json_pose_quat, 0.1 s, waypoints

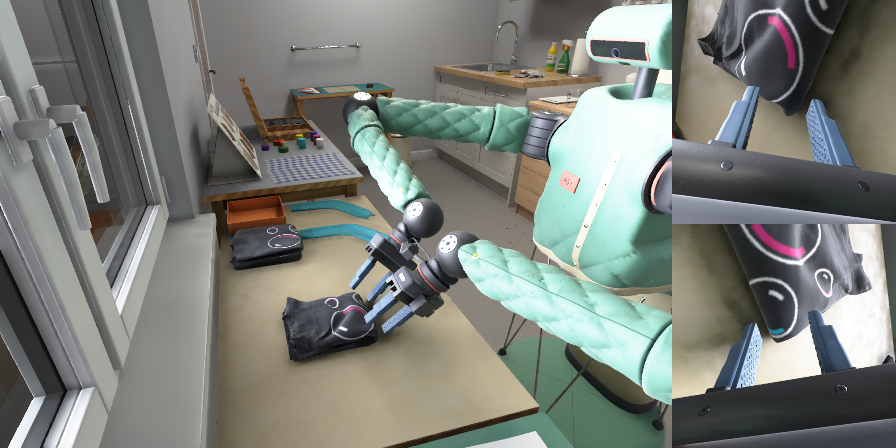R 717 27 39, 71 12 -70, 71 -13 70, 45. L 719 142 41, 71 -13 -70, -71 -12 -70, 45. Base. Camera 936 738 577, -20 -87 -45, -97 24 -4
{"right": {"position": [0.717, 0.027, 0.039], "rotation": [0.214, 0.676, 0.625, 0.325], "gripper": 0.045}, "left": {"position": [0.719, 0.142, 0.041], "rotation": [0.211, -0.674, 0.628, -0.327], "gripper": 0.045}, "base": [0.000, 0.000, 0.000]}

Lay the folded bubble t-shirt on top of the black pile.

{"right": {"position": [0.721, 0.027, 0.036], "rotation": [0.210, 0.678, 0.627, 0.322]}, "left": {"position": [0.722, 0.141, 0.036], "rotation": [0.207, -0.675, 0.629, -0.326]}, "base": [0.000, 0.001, 0.000]}
